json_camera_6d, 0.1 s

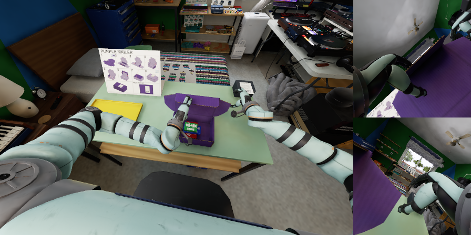R 301 -98 620, -14 -3 99, 23 -97 0, 63, tips 13 1 104, 18 78 105, 4 77 105. L 54 -48 556, 31 -31 90, -20 90 38, 67, tips 13 0 104, 18 -78 105, 3 -79 105. Base. Head 10 52. Camera 640, -1 -57 -82
{"right": {"position": [0.301, -0.098, 0.620], "rotation": [-0.963, -0.226, -0.145, 0.228, -0.974, 0.002], "gripper": 0.063, "thumb": [0.013, 0.001, 0.104], "index": [0.018, 0.078, 0.105], "middle": [0.004, 0.077, 0.105]}, "left": {"position": [0.054, -0.048, 0.556], "rotation": [0.927, 0.302, -0.221, -0.202, 0.901, 0.383], "gripper": 0.067, "thumb": [0.013, 0.000, 0.104], "index": [0.018, -0.078, 0.105], "middle": [0.003, -0.079, 0.105]}, "base": [0.000, 0.000, 0.000], "head": [0.176, 0.906]}

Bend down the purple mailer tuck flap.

{"right": {"position": [0.301, -0.098, 0.621], "rotation": [-0.963, -0.226, -0.144, 0.228, -0.974, 0.001], "gripper": 0.064, "thumb": [0.013, 0.001, 0.104], "index": [0.018, 0.078, 0.105], "middle": [0.004, 0.078, 0.105]}, "left": {"position": [0.038, -0.073, 0.542], "rotation": [0.928, 0.301, -0.221, -0.200, 0.901, 0.384], "gripper": 0.066, "thumb": [0.013, -0.001, 0.105], "index": [0.018, -0.077, 0.105], "middle": [0.003, -0.077, 0.105]}, "base": [0.000, 0.000, 0.000], "head": [0.176, 0.906]}
